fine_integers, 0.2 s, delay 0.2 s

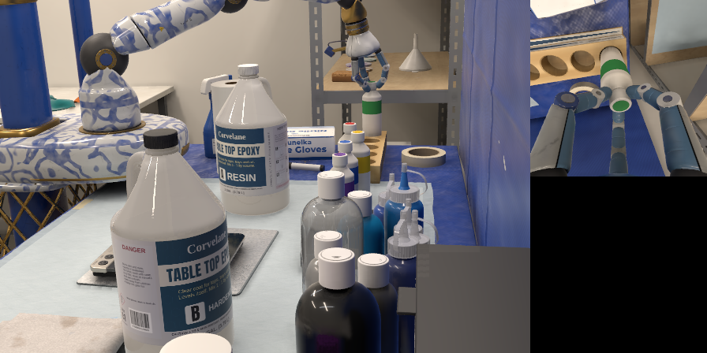R 665 351 182, 22 11 -97, 58 78 22, 22, tips 0 -19 145, 18 10 145, -16 9 145. Base. Camera 755 -1519 503, -20 94 -29, 98 19 -5
66498,35146,18169,9493,27995,2675,2244,0,-1866,14509,1788,960,14523,-1626,924,14479,0,0,0

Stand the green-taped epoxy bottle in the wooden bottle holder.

66537,35115,15689,9491,27978,2690,769,0,361,13271,-1126,-714,12433,1062,-500,12676,3,9,0
